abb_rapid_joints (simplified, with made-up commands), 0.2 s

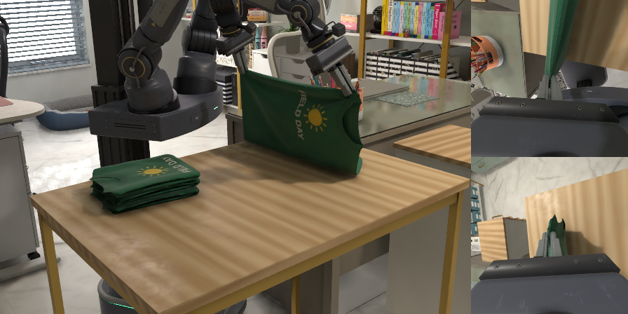R joints -10 42 -18 70 -2 39 29, 687 -242 238, 51 7 -86, -47 -81 -34, 4. L joints -48 36 10 103 -33 76 45, 318 -27 239, 12 32 -94, -47 -81 -34, 4. Torso joints 542. Base. Camera 958 -1603 531, -37 87 -32, 92 38 -3
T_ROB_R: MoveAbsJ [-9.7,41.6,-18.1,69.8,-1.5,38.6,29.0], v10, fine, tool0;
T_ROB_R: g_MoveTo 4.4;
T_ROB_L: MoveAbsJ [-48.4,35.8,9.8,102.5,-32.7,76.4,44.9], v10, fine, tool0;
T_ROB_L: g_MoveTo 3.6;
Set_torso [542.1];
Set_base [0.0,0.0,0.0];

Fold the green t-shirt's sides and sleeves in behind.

T_ROB_R: MoveAbsJ [-6.5,41.0,-16.4,72.1,-0.4,37.0,25.8], v150, fine, tool0;
T_ROB_R: g_MoveTo 0.0;
T_ROB_L: MoveAbsJ [-49.9,39.0,10.1,102.0,-32.3,75.1,47.4], v150, fine, tool0;
T_ROB_L: g_MoveTo 0.0;
Set_base [-0.1,-0.1,0.0];
